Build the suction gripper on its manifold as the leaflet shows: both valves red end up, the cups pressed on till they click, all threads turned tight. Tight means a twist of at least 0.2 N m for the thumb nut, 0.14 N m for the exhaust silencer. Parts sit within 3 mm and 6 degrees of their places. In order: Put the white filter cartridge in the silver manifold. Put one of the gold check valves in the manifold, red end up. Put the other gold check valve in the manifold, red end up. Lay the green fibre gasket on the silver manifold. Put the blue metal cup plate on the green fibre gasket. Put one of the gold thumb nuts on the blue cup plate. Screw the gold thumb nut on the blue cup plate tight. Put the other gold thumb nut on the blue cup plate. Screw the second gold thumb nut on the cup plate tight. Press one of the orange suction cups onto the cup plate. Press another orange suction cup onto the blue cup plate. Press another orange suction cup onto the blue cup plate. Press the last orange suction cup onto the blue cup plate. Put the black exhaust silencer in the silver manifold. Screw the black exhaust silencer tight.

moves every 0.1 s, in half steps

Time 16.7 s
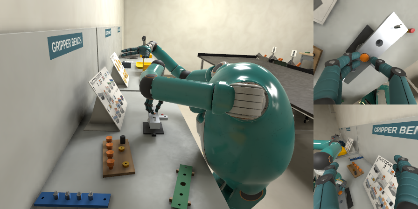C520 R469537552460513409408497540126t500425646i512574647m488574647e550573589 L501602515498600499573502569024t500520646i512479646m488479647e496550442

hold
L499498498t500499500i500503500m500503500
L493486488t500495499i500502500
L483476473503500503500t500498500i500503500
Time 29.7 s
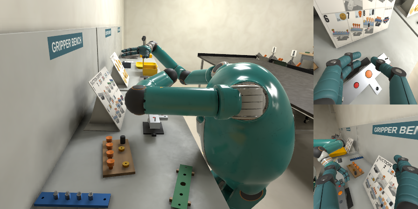C520 R469537552460513409408497540126t500425646i512574647m488574647e550573589 L489589511457571556555472579022t500520646i512481647m488481647e486553410

hold
B499499500
B496495500
B492489500
B489483499
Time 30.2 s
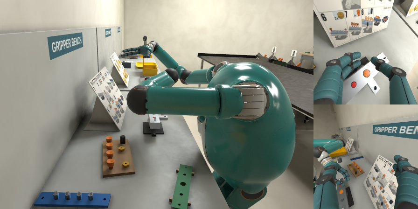C520 R472537554460513409408497540126t500425646i512574647m488574647e552573590 L492589513457571556555472579022t500520646i512481647m488481647e488553411

B485478499
B482473499
B479470499
B477467499
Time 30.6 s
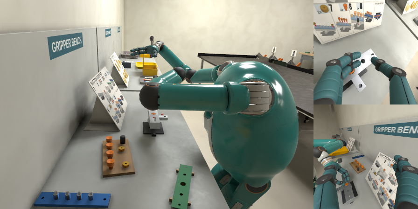C520 R482537566460513409409497540126t500425646i512574647m488574647e562573600 L502589524457571556555472578022t500520646i512481647m488481647e497553421

B476465499
B476464499
B476464499
B476465499
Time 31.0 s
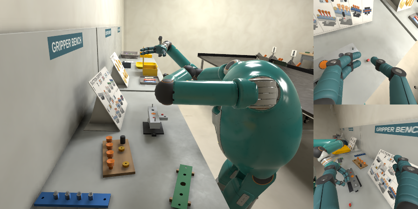C520 R496537580459513410409497541126t500425646i512574647m488574647e575573614 L515589538457571556555472578022t500520646i512481647m488481647e510553435

B477467499
B479470499
B482474499
B485478499
